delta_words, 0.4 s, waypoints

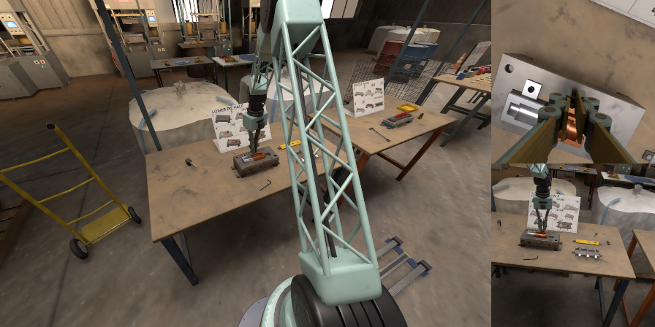R 52 662 880, 0 100 0, 77 0 63, 7. Base. Camera 775, 0 67 75, 100 0 0

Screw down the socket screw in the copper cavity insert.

R right 7 away 2 cw 40 open 15
